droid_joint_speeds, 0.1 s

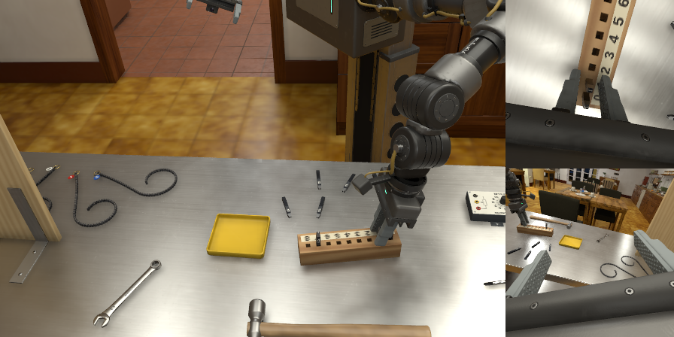R joints 95 41 -96 144 0 -42 -111, 442 1 303, 50 87 -7, 81 -43 40, 110. L joints -16 106 -6 92 -52 19 -104, 416 645 56, 23 -11 -97, -43 -90 0, 26. Torso joints 688. Camera 873 1135 771, -31 -71 -63, -88 46 -9

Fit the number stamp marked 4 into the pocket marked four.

[0.00, 0.01, 0.00, 0.00, 0.00, 0.01, 0.00, 0.00, 0.14, 0.16, 0.02, 0.03, -0.11, 0.14, 0.08, 0.77, -0.001]
